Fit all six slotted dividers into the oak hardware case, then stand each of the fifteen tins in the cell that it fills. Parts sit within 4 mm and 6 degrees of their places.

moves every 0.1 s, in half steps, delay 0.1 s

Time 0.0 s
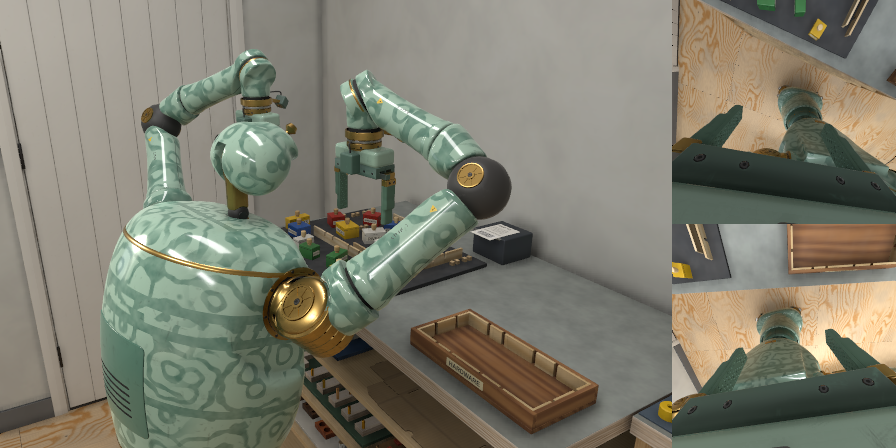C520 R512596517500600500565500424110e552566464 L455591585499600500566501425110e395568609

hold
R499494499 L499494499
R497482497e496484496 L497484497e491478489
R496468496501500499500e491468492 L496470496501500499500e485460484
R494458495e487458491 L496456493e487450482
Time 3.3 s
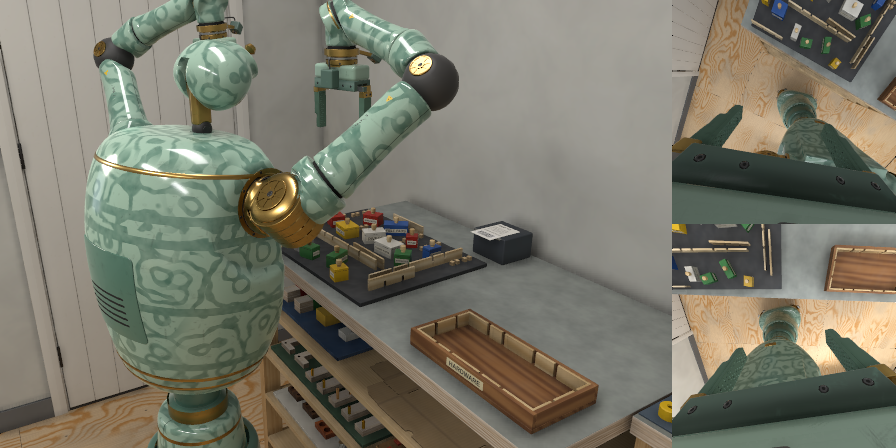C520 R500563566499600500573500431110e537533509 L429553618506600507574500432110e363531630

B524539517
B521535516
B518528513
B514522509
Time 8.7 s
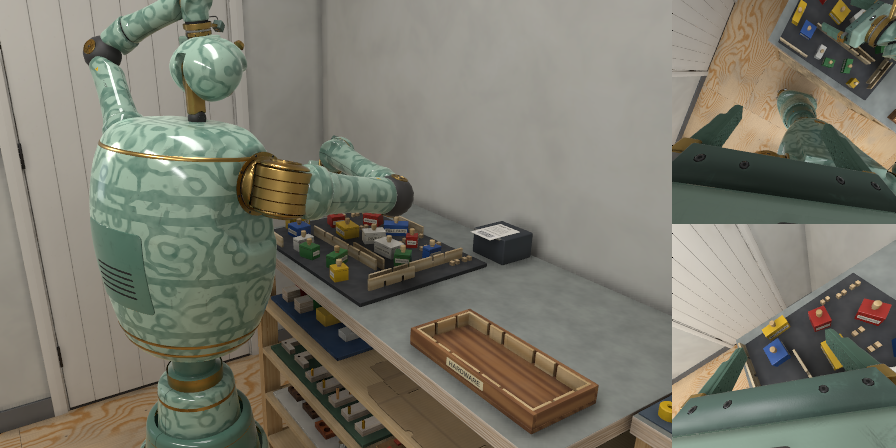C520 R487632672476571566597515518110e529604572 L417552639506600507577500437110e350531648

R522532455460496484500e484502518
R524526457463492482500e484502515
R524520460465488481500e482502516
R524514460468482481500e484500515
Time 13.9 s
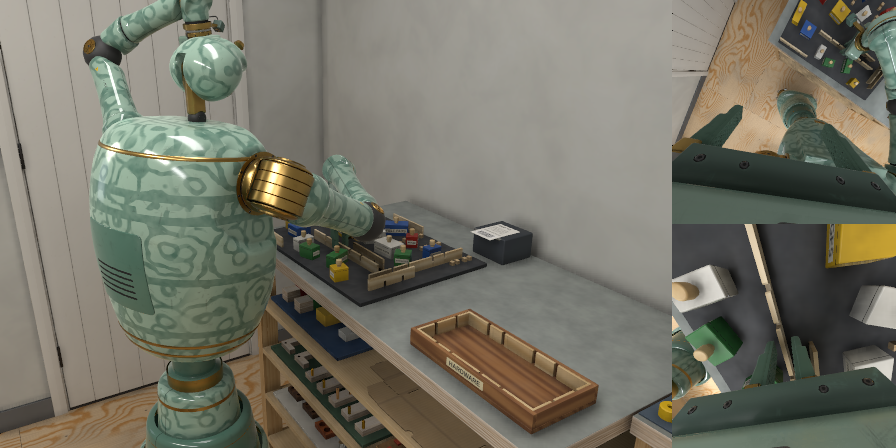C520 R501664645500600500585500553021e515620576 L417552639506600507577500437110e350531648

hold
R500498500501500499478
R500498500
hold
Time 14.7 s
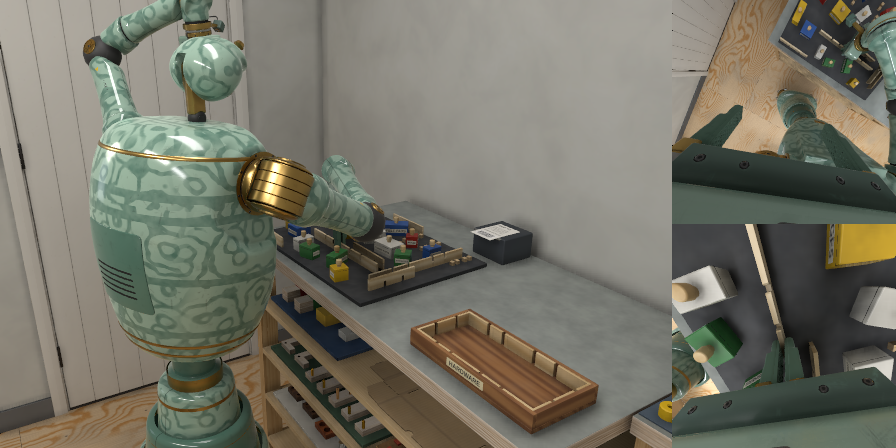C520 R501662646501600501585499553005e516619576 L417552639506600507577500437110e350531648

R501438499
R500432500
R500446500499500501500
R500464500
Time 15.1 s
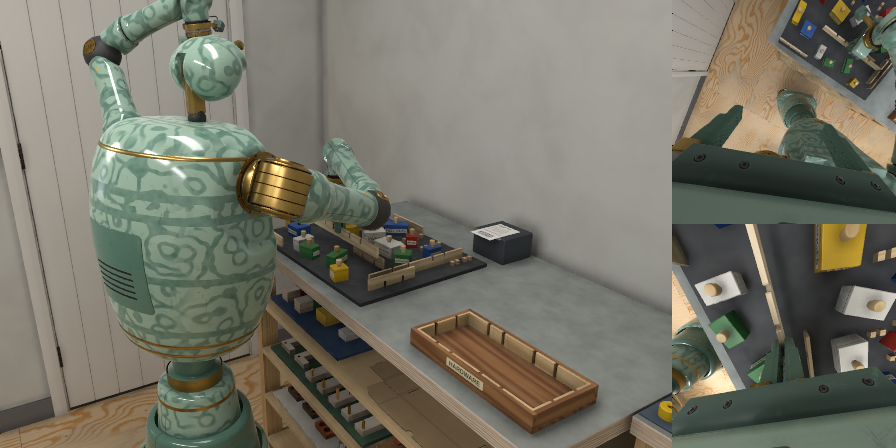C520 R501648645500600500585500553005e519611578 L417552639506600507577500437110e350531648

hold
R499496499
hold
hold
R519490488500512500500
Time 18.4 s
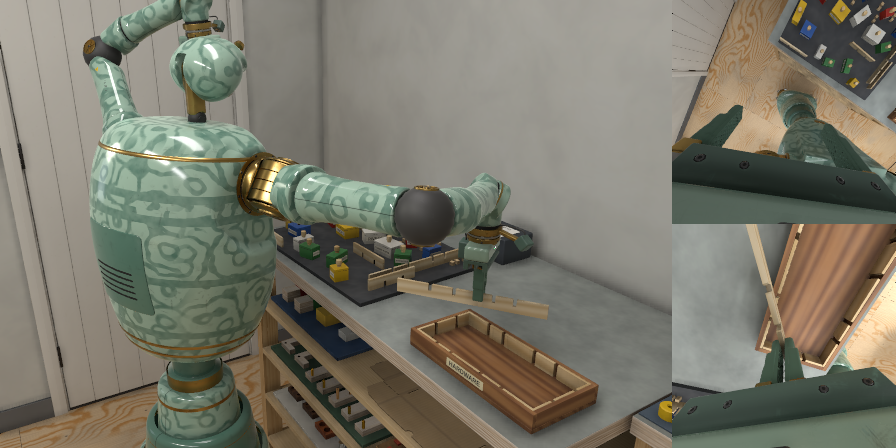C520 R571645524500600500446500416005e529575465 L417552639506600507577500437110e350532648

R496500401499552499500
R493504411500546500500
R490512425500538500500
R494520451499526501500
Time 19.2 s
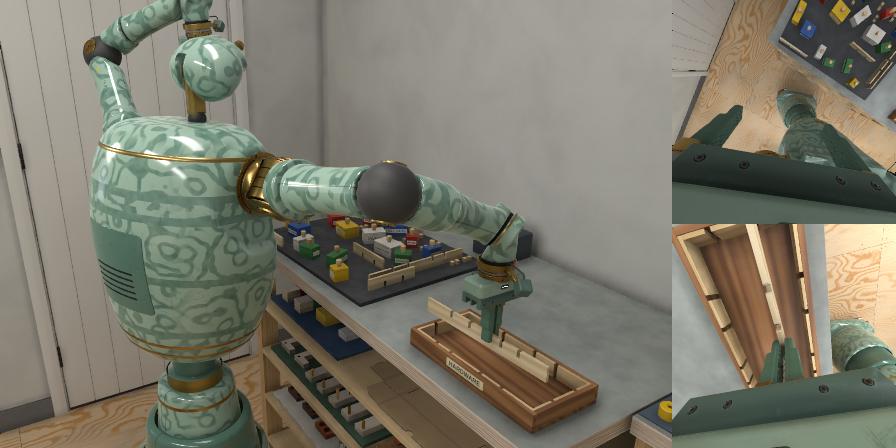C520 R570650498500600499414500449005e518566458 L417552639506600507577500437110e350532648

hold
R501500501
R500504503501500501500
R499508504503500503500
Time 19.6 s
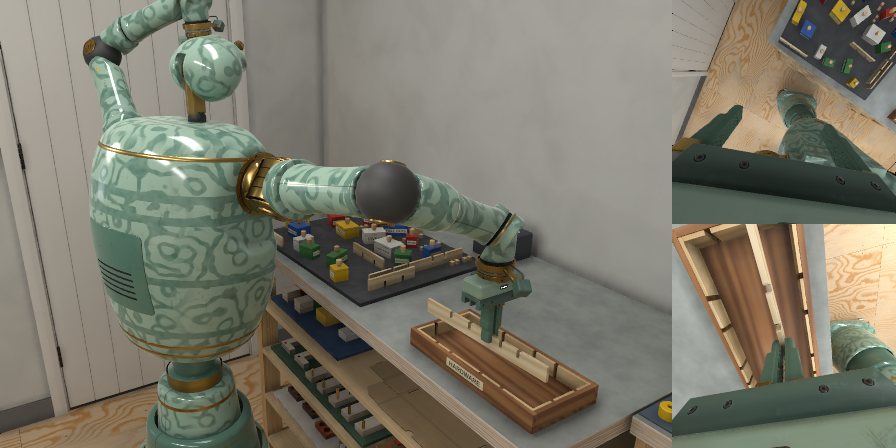C520 R570650498500600500414500449005e518566458 L417552639506600507577500437110e350532648

R500510506504502501500
R502510504e504514498
R502510504501500501500e504514498
R500508506503500503500e506506503
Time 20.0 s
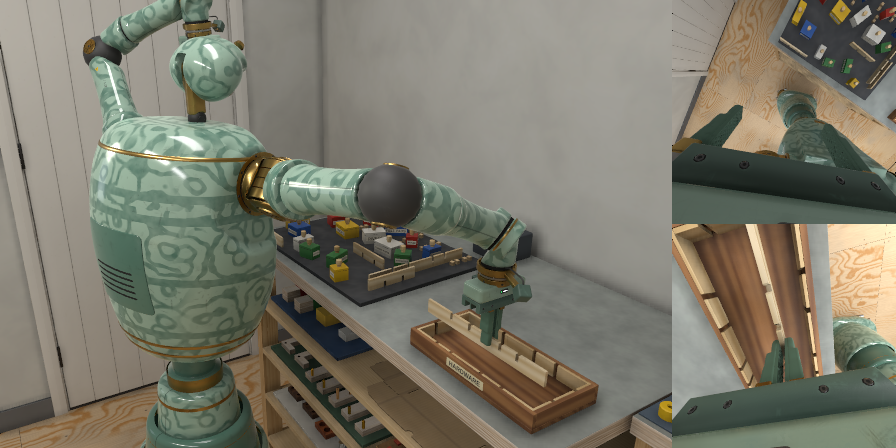C520 R570652500498600502413500450005e519568458 L417552639506600507578500437110e350531648

R499510504
R501510501
R500510500
R499510499
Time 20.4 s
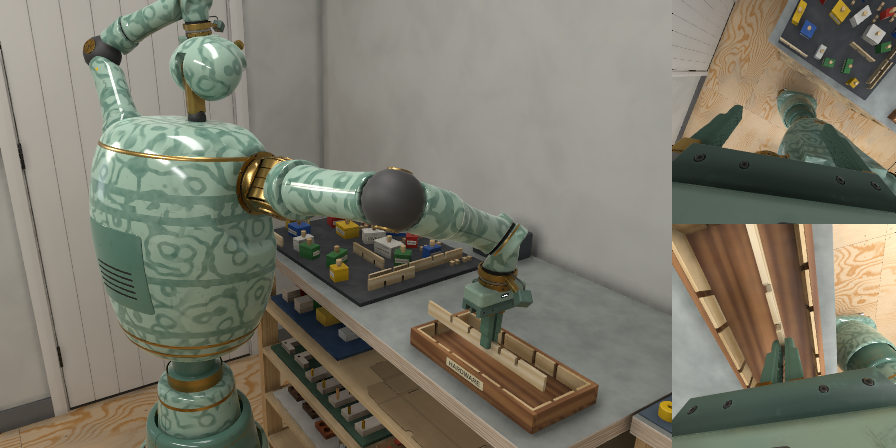C520 R570655500498600503413499450005e521569459 L417552639506600507577500437110e350531648

R500508497
R503504494
hold
R500500500
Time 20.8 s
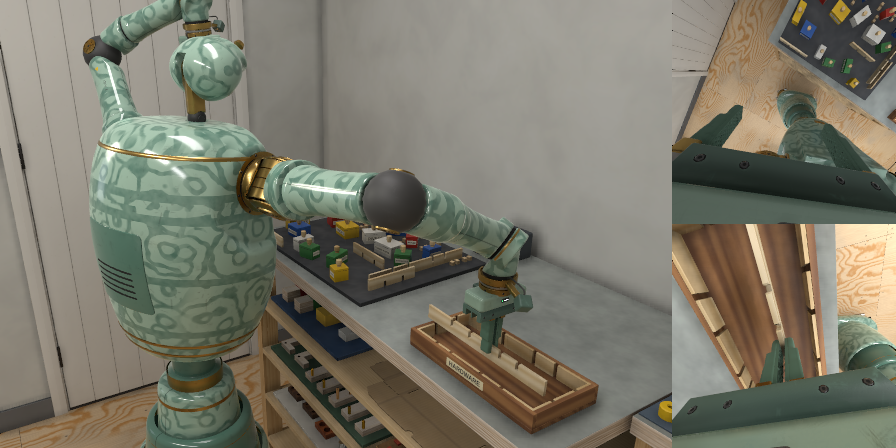C520 R571656499498600503413499450005e521569459 L417552639506600507577500437110e350531648

R499504501499500499500
R499508501497500497500
R499510501496500496500
R500510500494500497500
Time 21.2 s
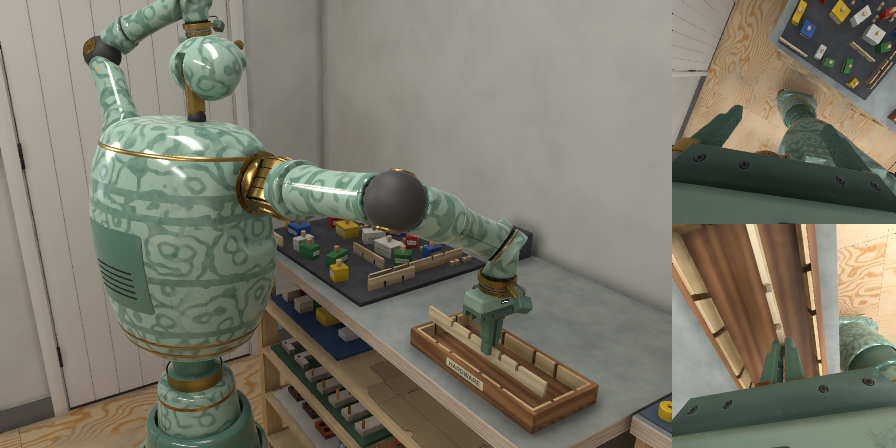C520 R571657500499600502413500450005e521570459 L417552639506600507577500437110e350531648

R500510500
R500512500
R499512499
R499512499
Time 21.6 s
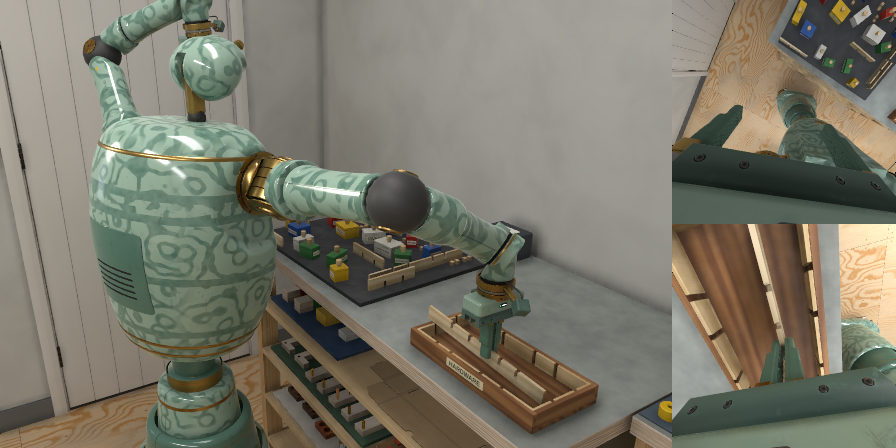C520 R570660500499600501413499450005e522570460 L417552639506600507577500437110e350531648

R500512500
R500498500
hold
hold
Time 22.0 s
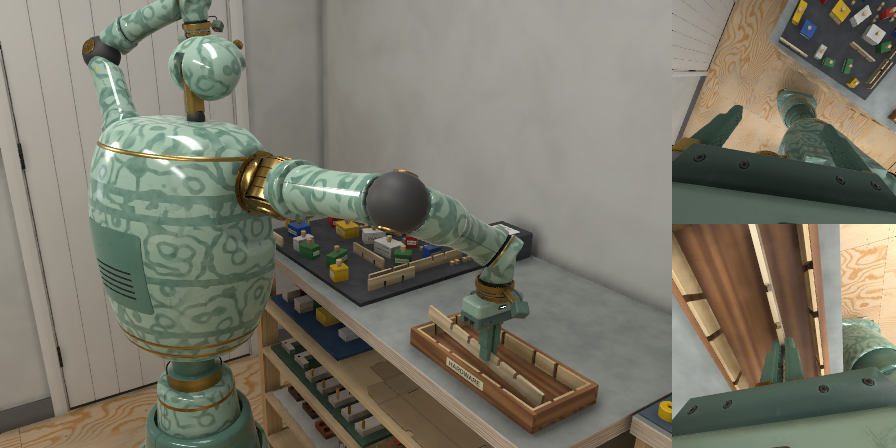C520 R571660500499600500413499450005e522570460 L417552639505600507577500437110e350531648

R499500499
hold
hold
R501498499499500499500
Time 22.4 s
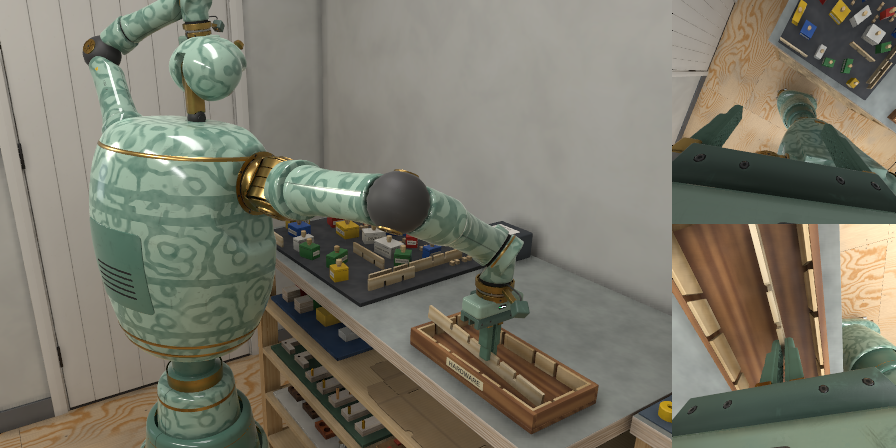C520 R570660500499600500413499450005e522570460 L417552639506600507577500437110e350531648

R501492499496500496500
R501488499
R499488499496500499500
R499488499496500499500
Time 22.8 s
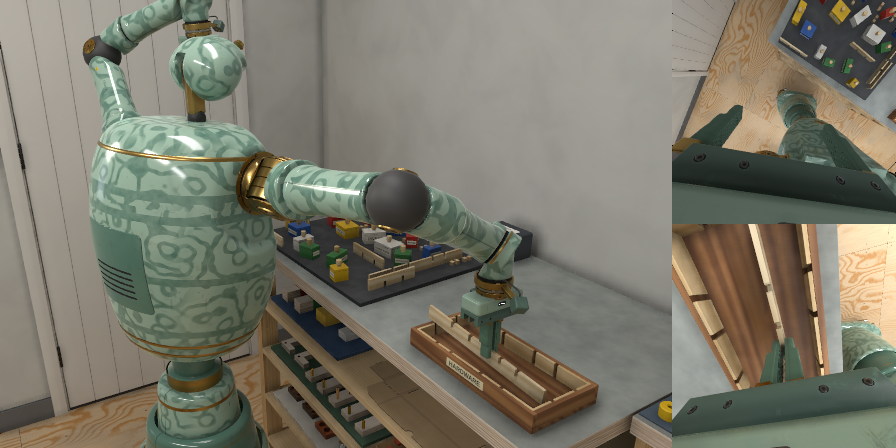C520 R570658500501600498413500450005e522569460 L417552639506600507577500437110e350531648

R501488499497500497500
R501488499497500497500
R500490500497500497500
hold
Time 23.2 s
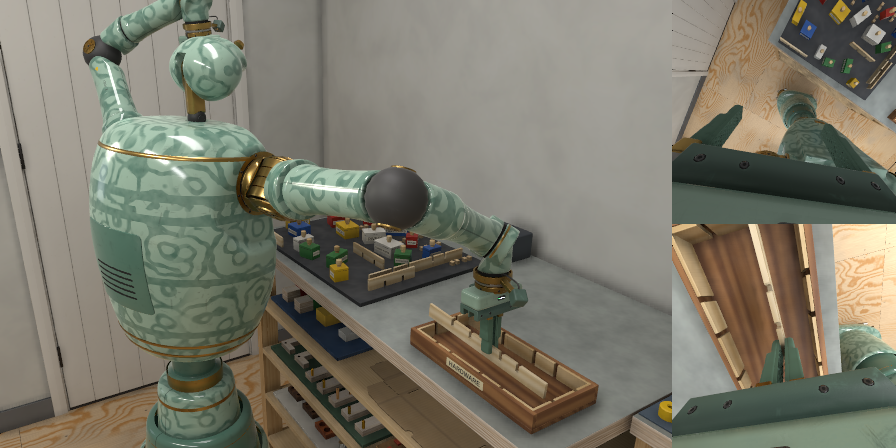C520 R571656499503600495413500450005e521568460 L417552639506600507577500437110e350531648

R499500499
R501500496
R501500496
R500502500
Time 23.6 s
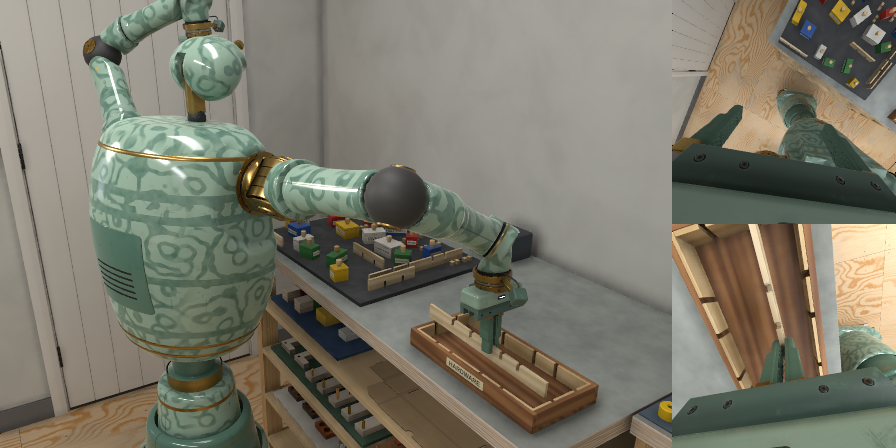C520 R571656499503600495413500450005e521568460 L417552639506600507577500437110e350531648

R499504501497500500500
R499508501496500499500
R499510501496500496500
R499510501496500496500
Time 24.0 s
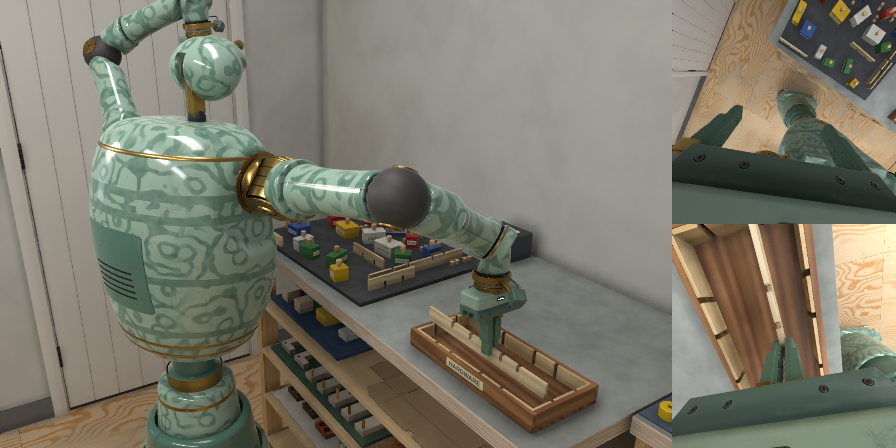C520 R571658499504600493413500450005e522569460 L417552639506600507577500437110e350531648

R500510500
R499512499
R499512499
R500512500
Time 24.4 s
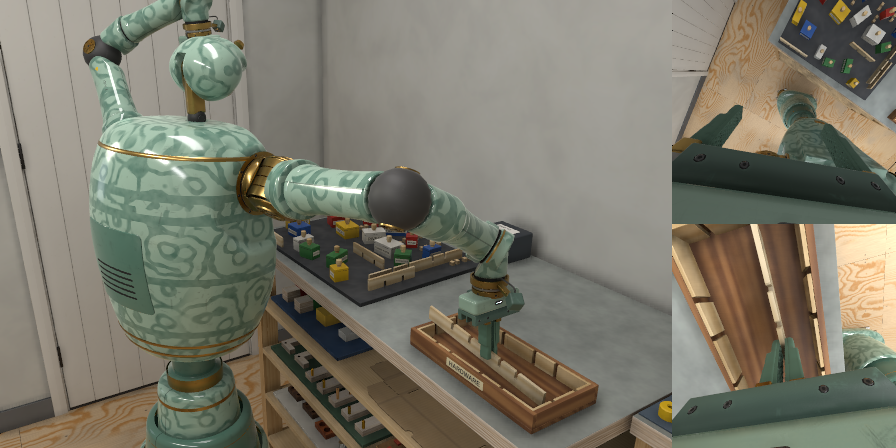C520 R571660499505600492413500450005e523569461 L417552639506600507577500437110e350531648

R500512500
R500516500
R500500500
hold
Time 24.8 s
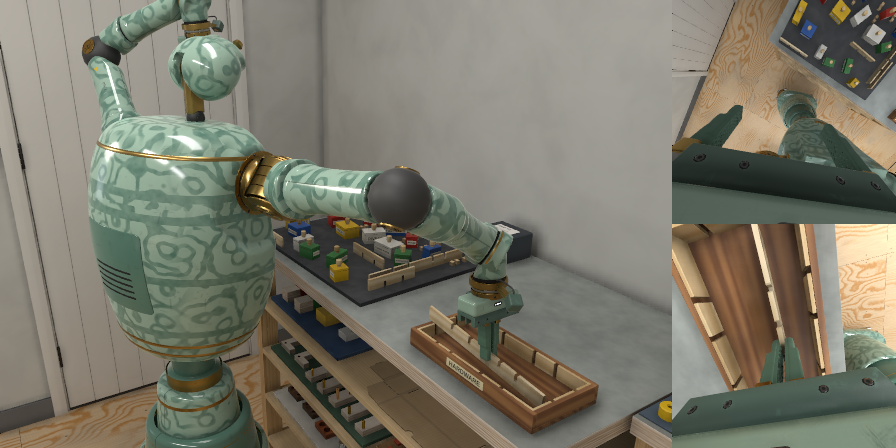C520 R570660499505600492413500450005e523569461 L417553639506600507577500437110e350531648

hold
hold
hold
hold
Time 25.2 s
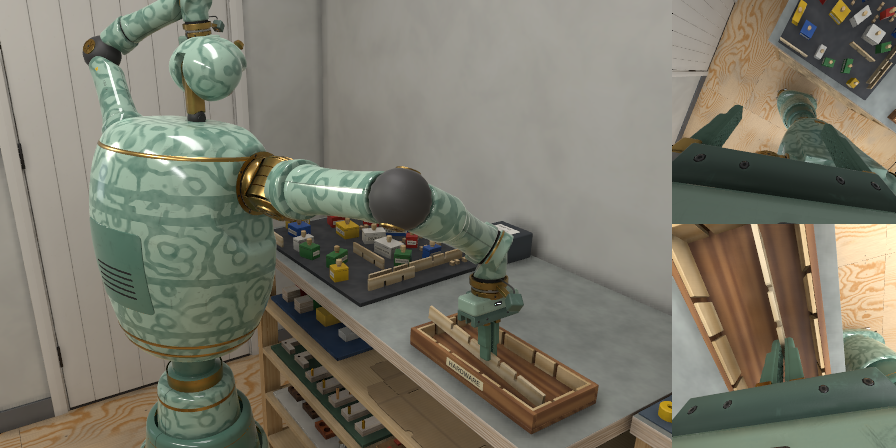C520 R570660499505600492413500450005e523569461 L417552639506600507577500437110e350531648

R501498499497500500500
R501492499496500499500
R501488499494500497500
R500488500496500496500
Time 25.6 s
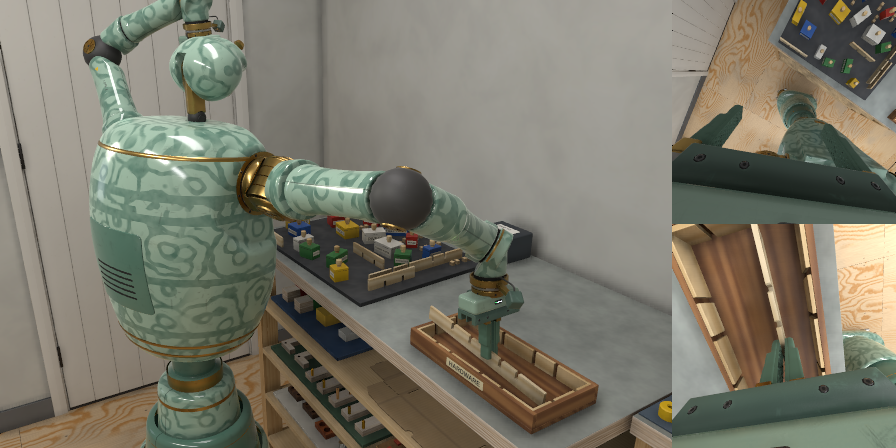C520 R571659499506599489413499450005e523569461 L417552639506600507577500437110e350531648

R500488500497500497500
R500488500496500499500
R500488500496500499500
R500492500
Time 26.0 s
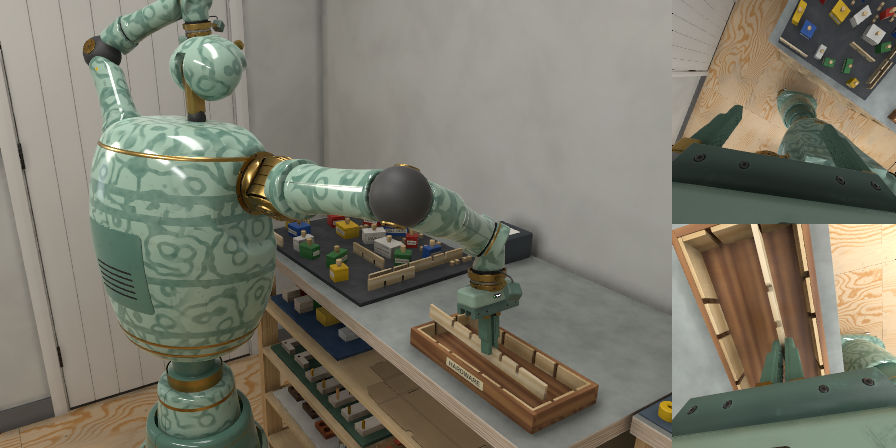C520 R571656499507599486413500450005e523568461 L417552639506600507577500437110e350531648

hold
R500500497
R501500496
R501500496499500499500
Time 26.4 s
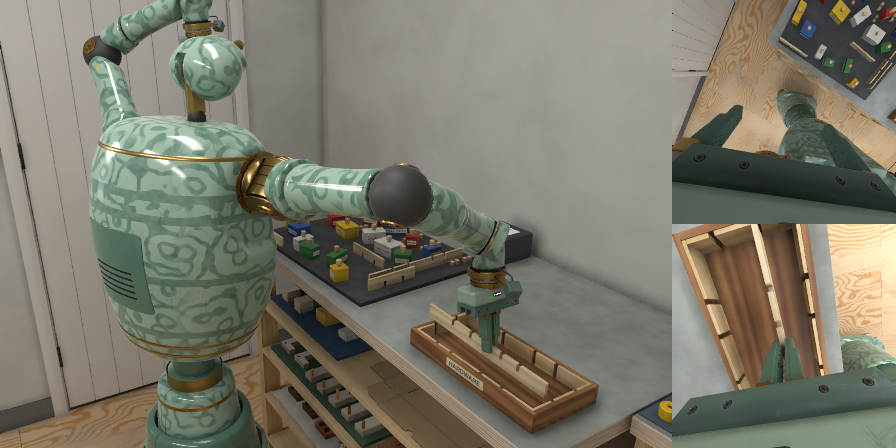C520 R571656499508599486413500450005e523568461 L417552639506600507577500437110e350531648

R500502500
R499504501497500500500
R499508501496500499500
R499510501496500496500
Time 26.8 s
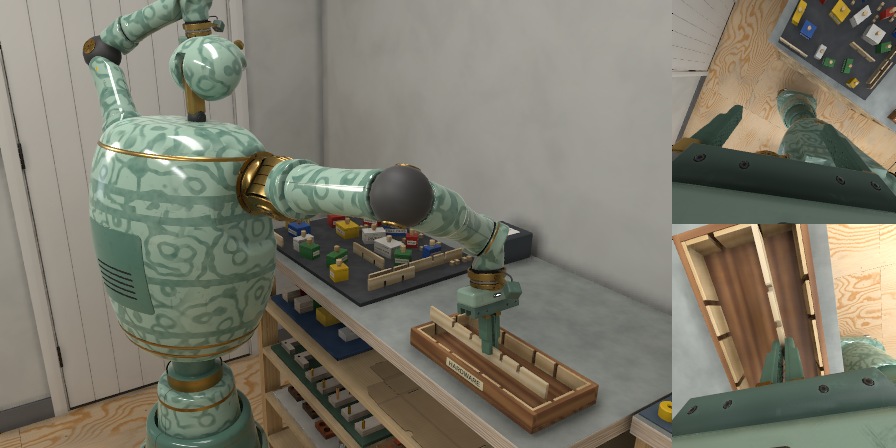C520 R571657499508598484413499450005e524569462 L417552639506600507577500437110e350531648

R499510501496500496500
R500512500
R499512499
R499512499
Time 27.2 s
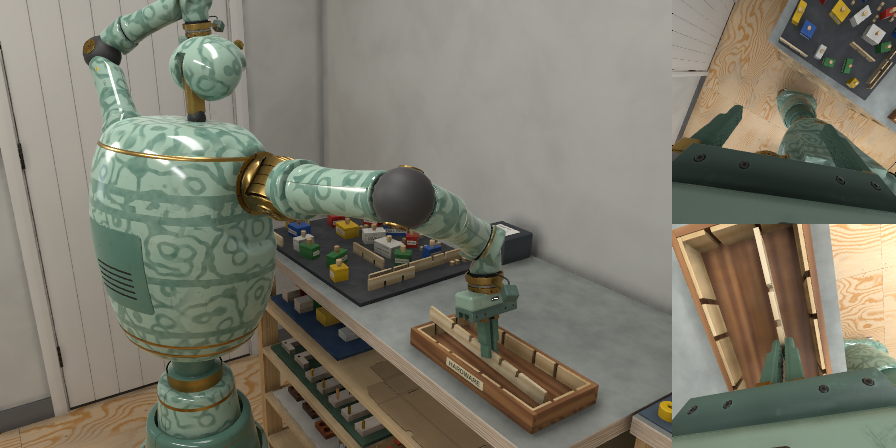C520 R571659499509598483413500450005e525569462 L417552639506600507577500437110e350531648

R499512499
R500514500
R500500500500500500500
hold
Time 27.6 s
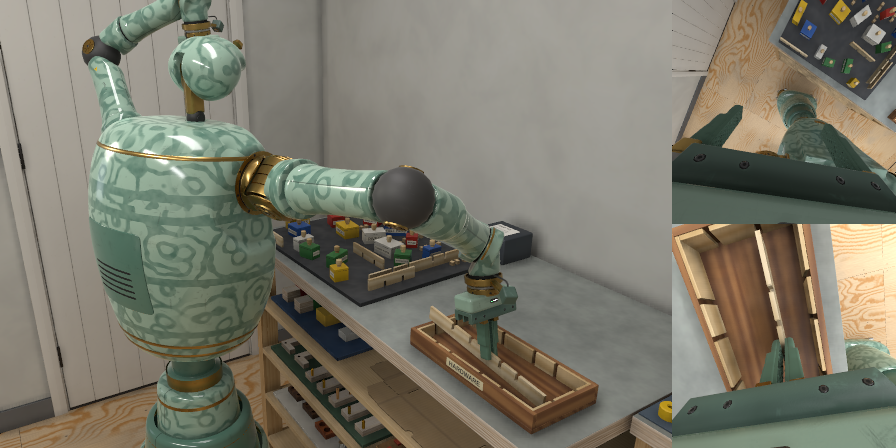C520 R571660499510598483413500450005e525569462 L417553639506600507577500437110e350531648

hold
hold
hold
hold
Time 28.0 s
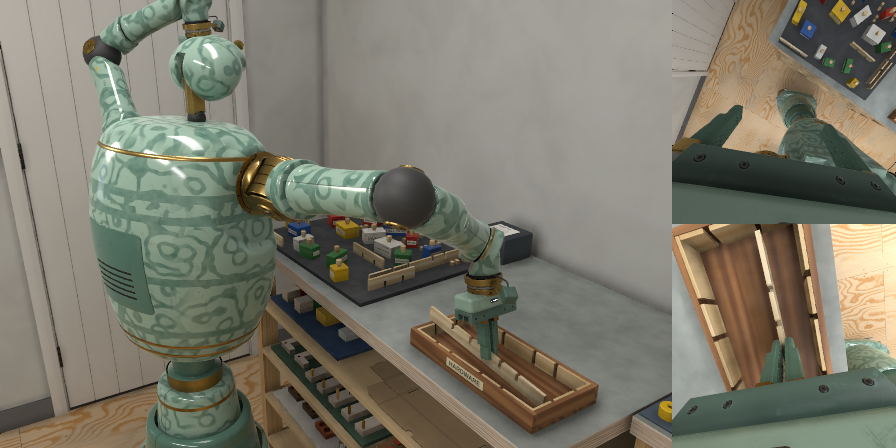C520 R571660499510598483413500450005e525569462 L417552639506600507577500437110e350531648

R500500500499500501500
R499496499497500500500
R499492499494500497500
R500488500
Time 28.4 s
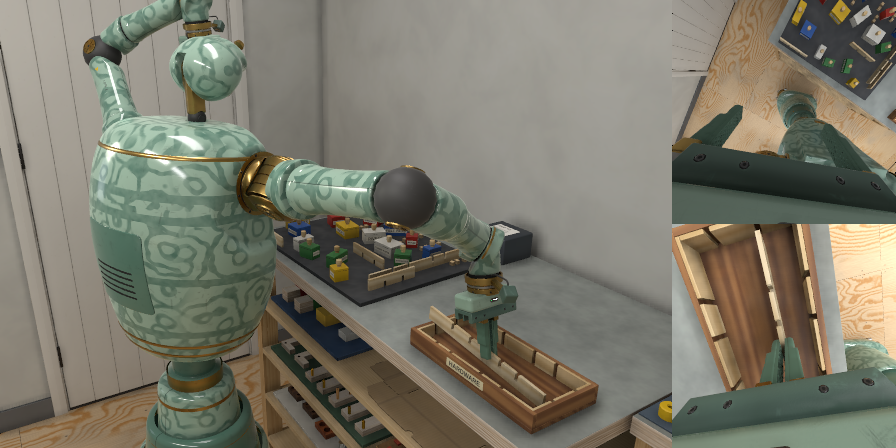C520 R571659499510598481413499450005e525569462 L417552639506600507577500437110e350531648

R500488500496498496500
R500488500494498497500
R500488500496500499500
R500488500497500497500
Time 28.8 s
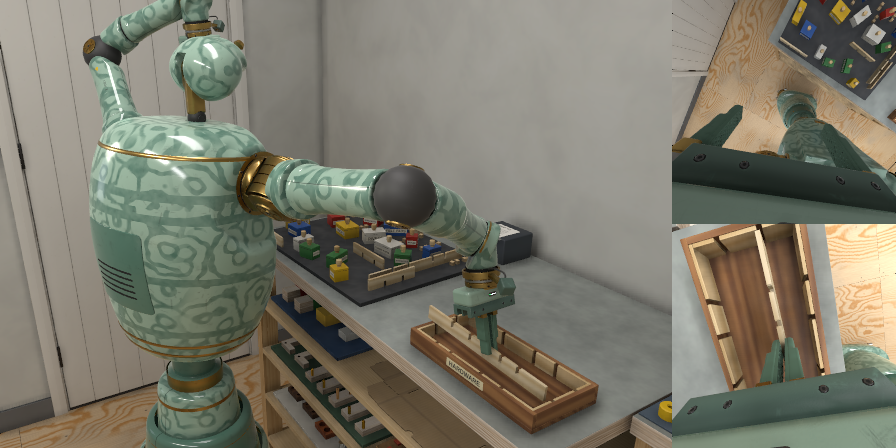C520 R571656499512597477414499450005e525569463 L417552639506600507577500437110e350531648

R499494499499500499500
hold
R500502497
R501502496
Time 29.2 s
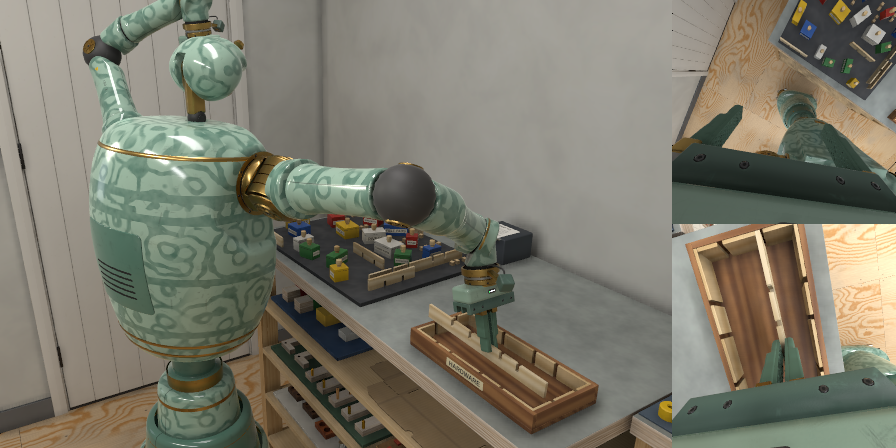C520 R571656499513596477414499450005e525568462 L417552639506600507577500437110e350531648

R501502499499500499500
R500502500
R499504501496500499500
R499508501494500497500
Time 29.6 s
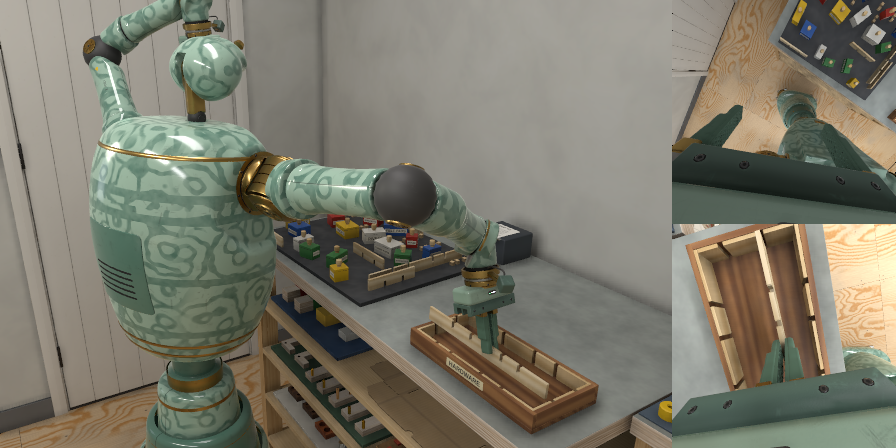C520 R571657499513596475413499450005e525569463 L417552639506600507577500437110e350531648

R499510501
R499512501497500497500
R500512500
R499512499
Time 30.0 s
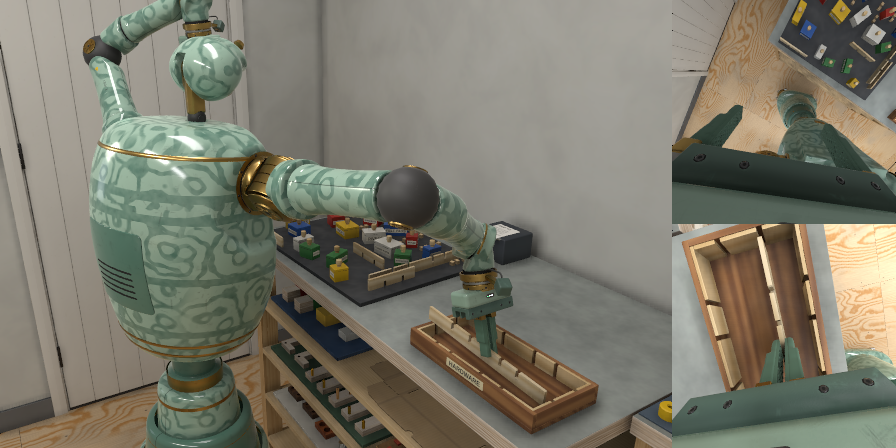C520 R571659499514596474413499450005e526570464 L417552639506600507577500437110e350531648

R499512499
R500514500
R500500500500500500500
R500500500499500501500
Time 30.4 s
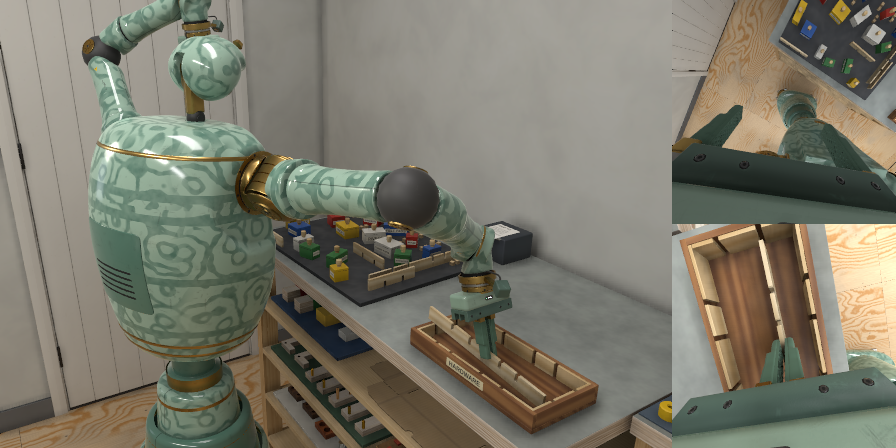C520 R571659499515595474413500450005e527570464 L417553639506600507577500437110e350531648

hold
hold
hold
hold
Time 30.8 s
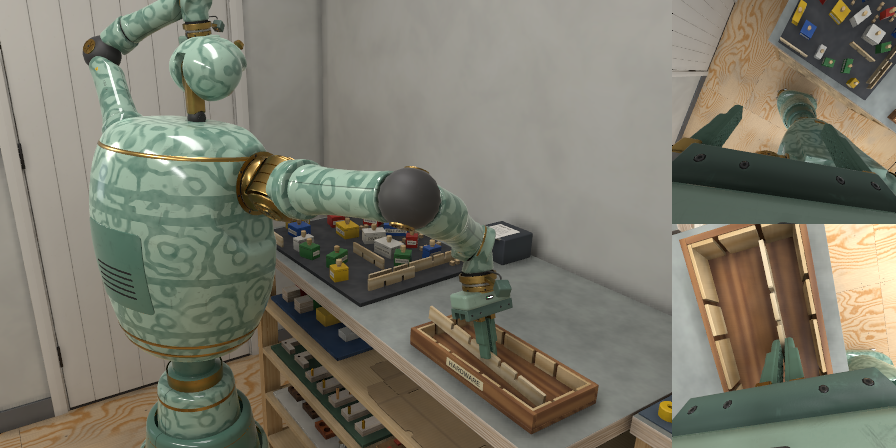C520 R571660499514595473413499450005e527570464 L417552639506600507577500437110e350531648

R500500500500500500511
R500500500499500499500
hold
hold
R499500499501500501500
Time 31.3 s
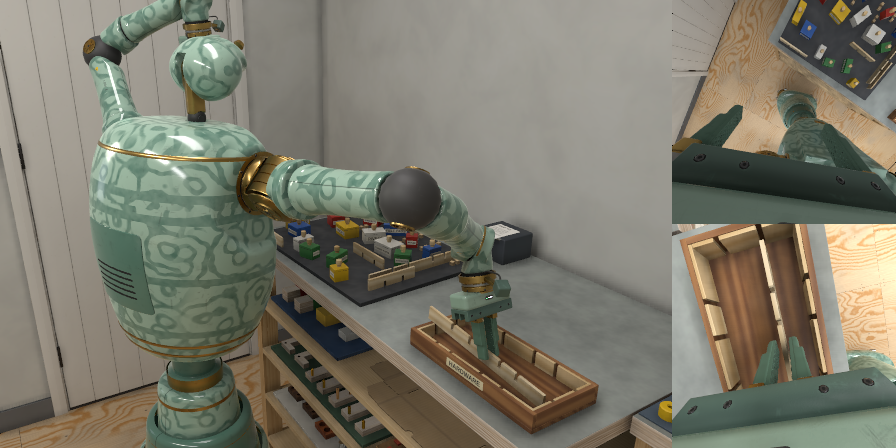C520 R571660499515595473413499450016e527570464 L417552639506600507577500437110e350531648

R497500500510500507500
R496500504523500513500
R495500506530500517500
R495502509530500517500
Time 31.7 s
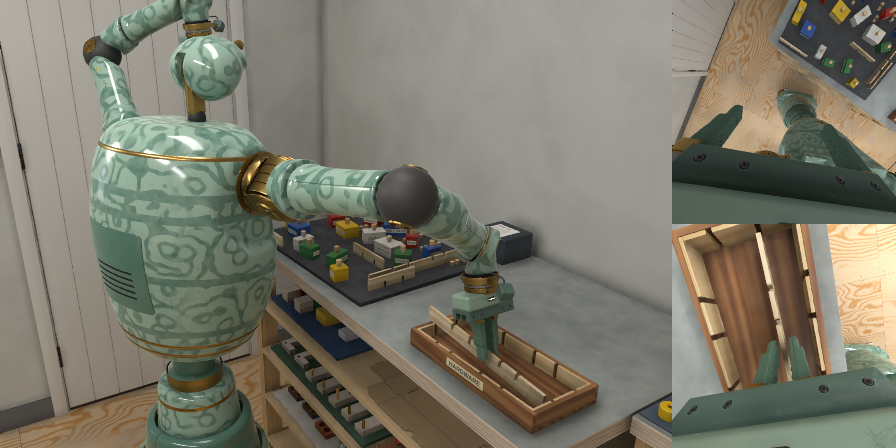C520 R570660500508598484414499450016e525568462 L417552639506600507577500437110e350531648

R496500507530500517500
R496500507532500516500
R497500506523502510500
R499498501
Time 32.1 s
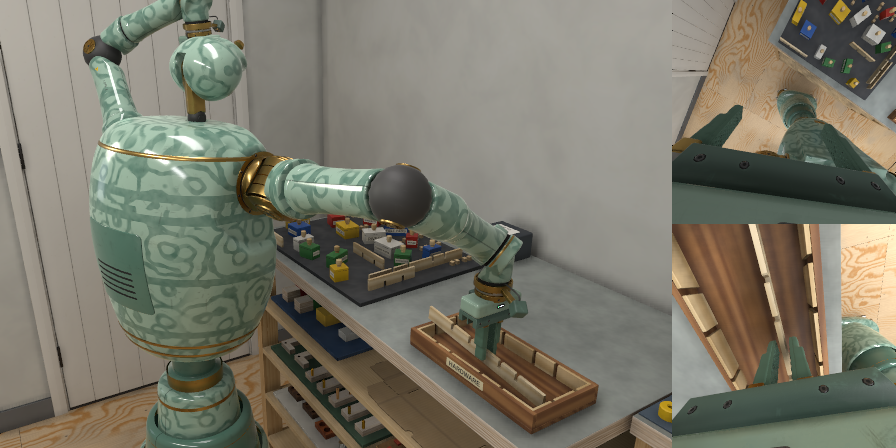C520 R569660502496600507413500450016e523568461 L417552639506600507577500437110e350531648

hold
R499500499500498500484
R499500499
hold
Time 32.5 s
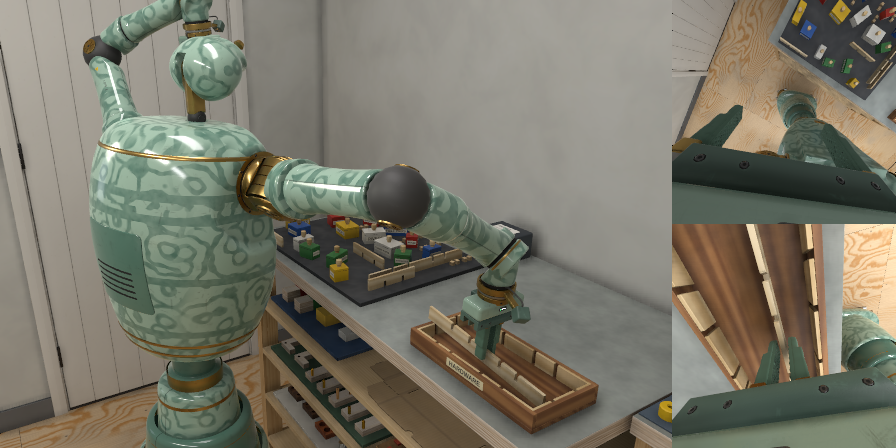C520 R569660502495599509414500450005e522568460 L417552639506600507577500437110e350531648

hold
R500498500
R500490500
R500478500
R500460500494502497500e488492492
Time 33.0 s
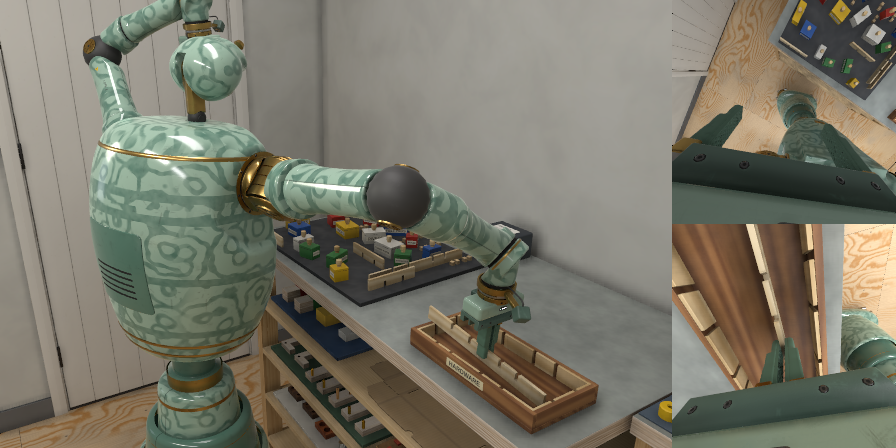C520 R569658502495600509414500450005e522567460 L417552639506600507577500437110e350531648

R501444499490500496500
R503444497488500495500
R500456497488500495500
R501474499493500496500
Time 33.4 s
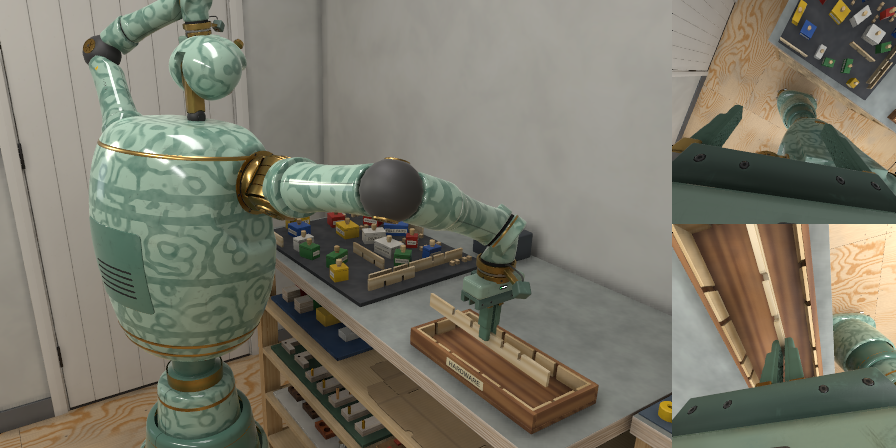C520 R569647501499600500413500450005e519564459 L417552639506600507577500437110e350531648

R501490499
hold
hold
hold
hold
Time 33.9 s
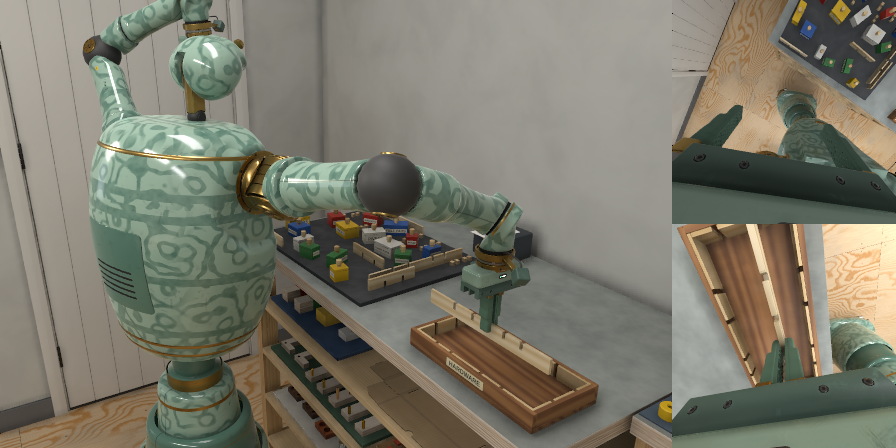C520 R570646501500600499413500450005e519563459 L417552639506600507577500437110e350531648

hold
R499500501
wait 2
R500496500500488500500
R500490500500474500500
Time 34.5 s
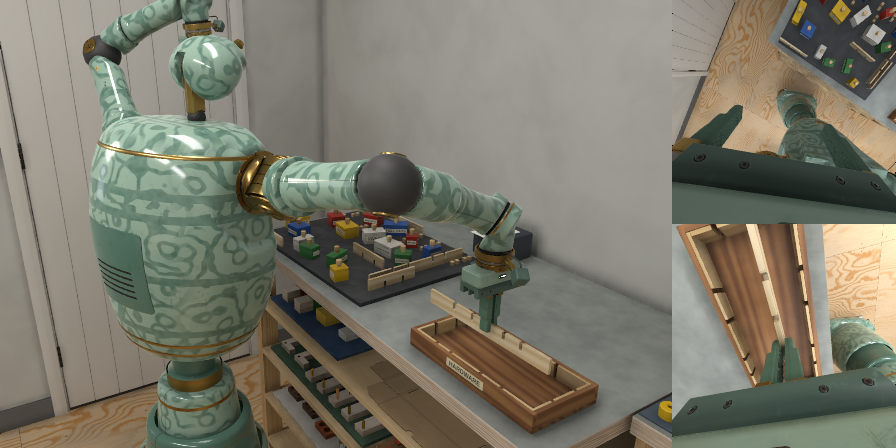C520 R569646501500600499414500449005e519563459 L417552639506600507577500437110e350531648

R500492500500460500500
R500496500500452500500
R500498500500448500500e497514494
R499498499500448500500
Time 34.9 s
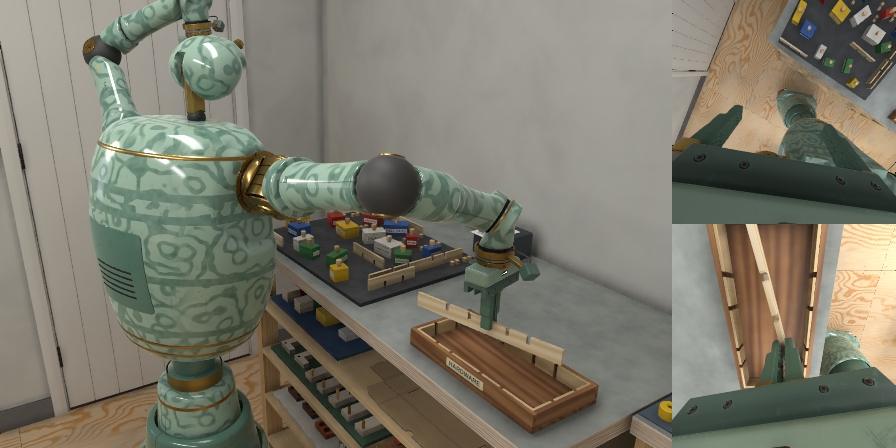C520 R570644501501600499435500424005e518565458 L417552639506600507577500437110e350531648

R499500499500448500500
R500500500499446501500
R499498501499446501500
R500498500500448500500
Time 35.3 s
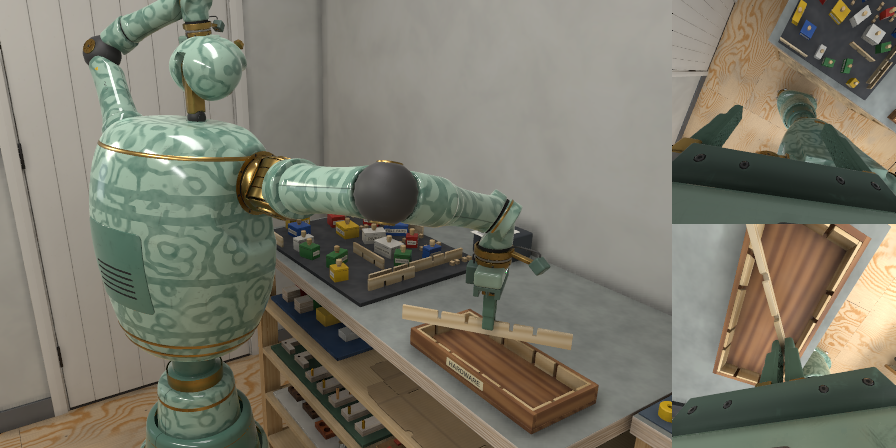C520 R570644501501600499471499404005e518566457 L417552639506600507577500437110e350531648

R499500499500446500500e497514494
R500500500500446500500
R500498500499448501500
R500498500499448501500
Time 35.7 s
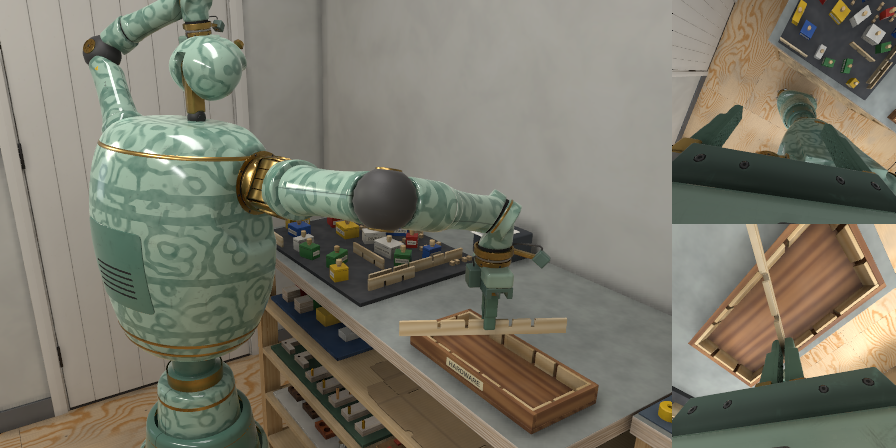C520 R570644501501600500512500401005e517568457 L417552639506600507577500437110e350531648

R500498500500446500500
R499500499501446501500e498516496
R499500499500446503500
R500498500500446500500
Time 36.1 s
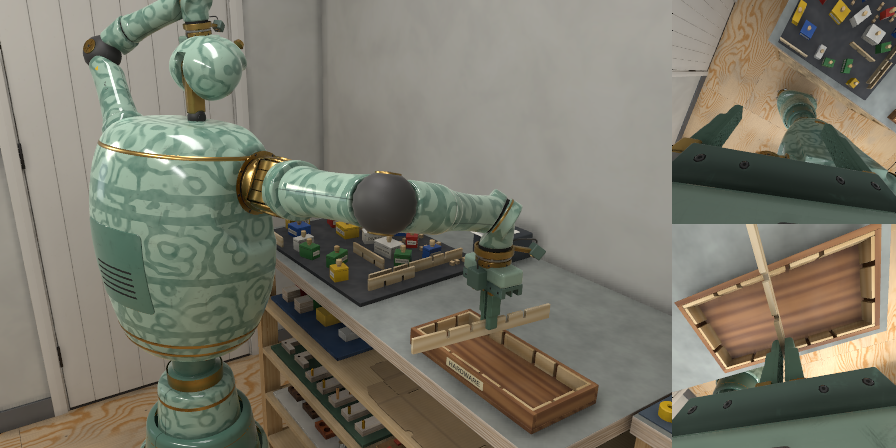C520 R569644501500600500555500417005e517571456 L417552639506600507577500437110e350531648

R500498500500448500500
R499498501500446500500
R499500501500446500500
R500500500499446501500e500514497
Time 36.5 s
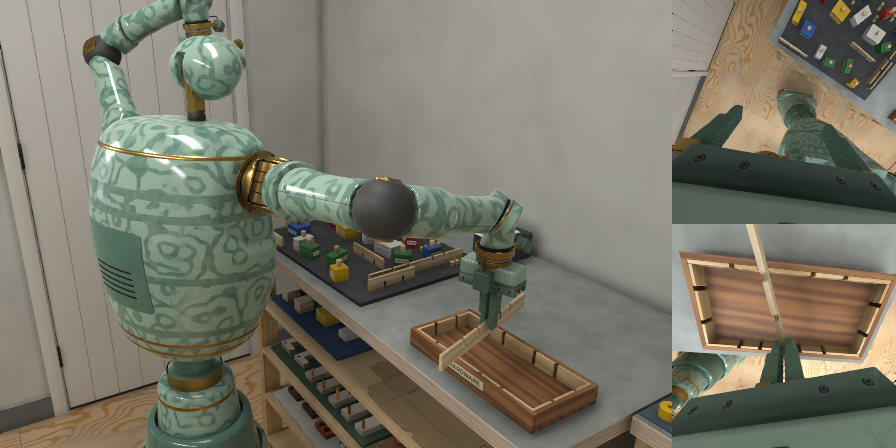C520 R569644501500600500581500442005e517572456 L417552639506600507577500437110e350531648

R500498500499448501500
R500498500500448500500
R499500499500446500500
R500500500500446500500
